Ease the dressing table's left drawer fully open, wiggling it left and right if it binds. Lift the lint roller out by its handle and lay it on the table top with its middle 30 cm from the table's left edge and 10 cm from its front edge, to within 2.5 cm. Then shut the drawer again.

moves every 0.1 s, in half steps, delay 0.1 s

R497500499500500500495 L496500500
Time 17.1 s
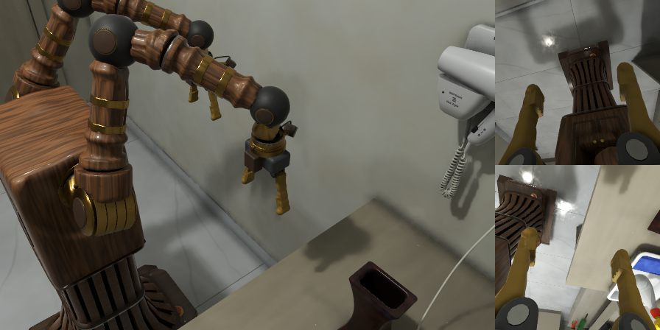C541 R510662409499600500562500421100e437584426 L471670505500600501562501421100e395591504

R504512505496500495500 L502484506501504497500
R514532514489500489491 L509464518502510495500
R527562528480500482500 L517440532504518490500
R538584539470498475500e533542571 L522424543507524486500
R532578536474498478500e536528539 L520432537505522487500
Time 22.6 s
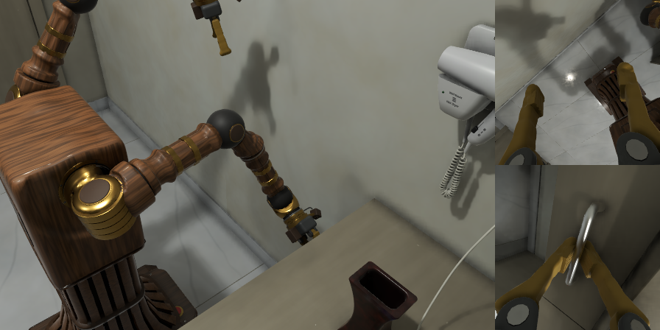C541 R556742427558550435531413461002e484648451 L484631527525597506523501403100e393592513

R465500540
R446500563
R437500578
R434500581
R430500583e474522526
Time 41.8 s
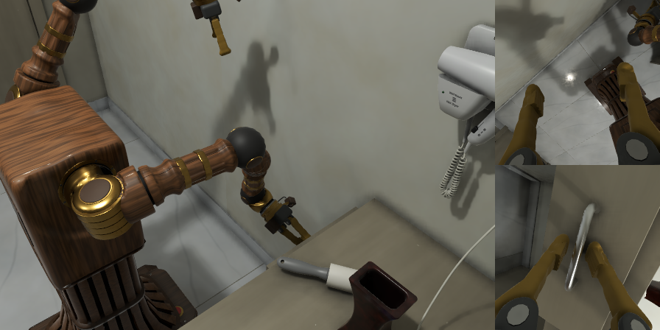C541 R547742439573543446527410466024e496650435 L483631527525597506523500403100e393592513

R548496433e521518461
R536496446
R531496455
R526496459
R522496465
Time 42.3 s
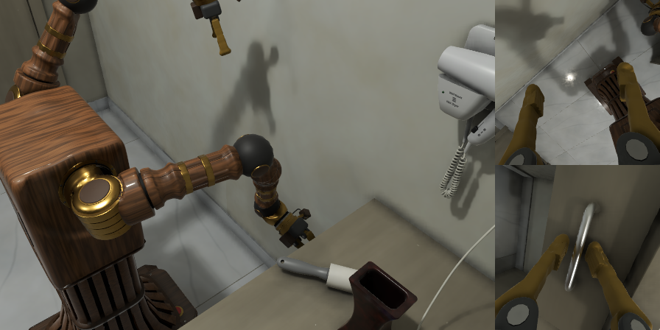C541 R555742428572542446527410466025e500649427 L483631527525597506523500403100e393592513

R515496474
hold
R509498481
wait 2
R487490501500502500510
R465480521500502500525
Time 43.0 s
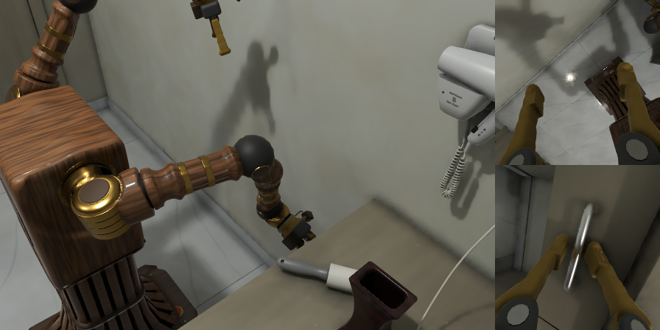C541 R556742426573542446527410466023e501649425 L483631527525597506523500403100e393592513

R442470539e485494532
R428464556502500499527e481488538
R423462564e479494543
R423464564500500500522e476494547
R431468559
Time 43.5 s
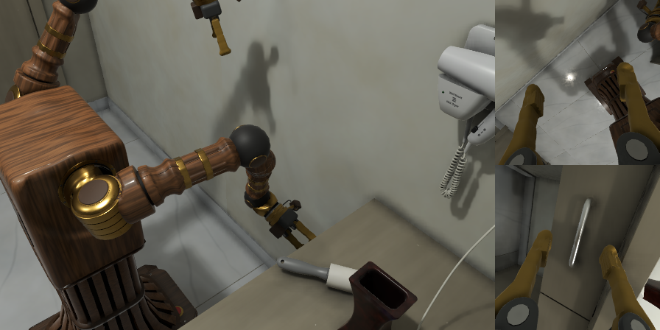C541 R546737434572543446527410466069e498644430 L484631527525597506523501403100e393592513

R445474544
R467486524
hold
R494496502
hold
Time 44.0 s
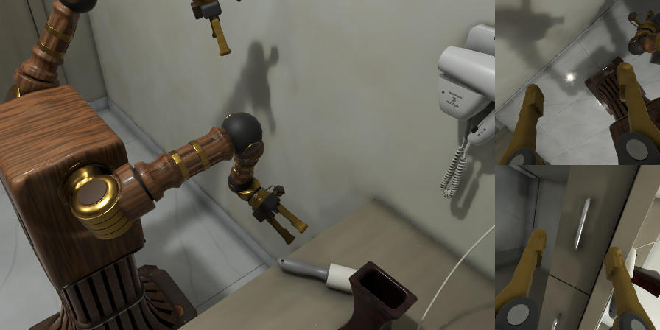C541 R536732443572543446527410466080e494641436 L483631527525597506523501403100e393592513

hold
hold
hold
hold
hold
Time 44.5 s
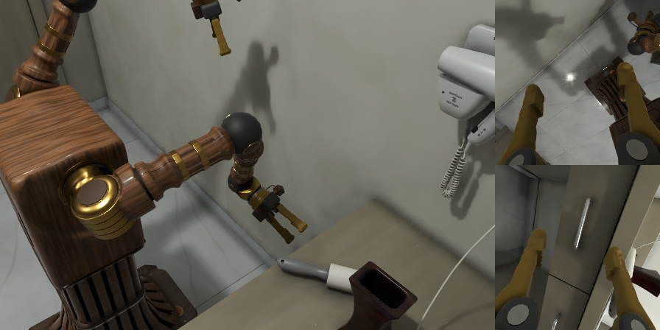C541 R536732443572543445527410466080e494641436 L483631527525597506523501403100e393592513

hold
hold
hold
hold
hold
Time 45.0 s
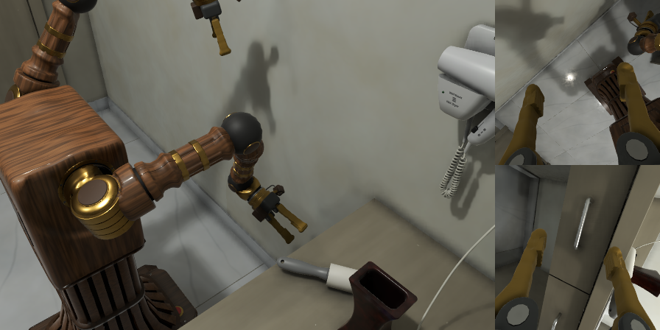C541 R536732443572543445527410466080e494641436 L483631527525597506523501403100e393592513

done
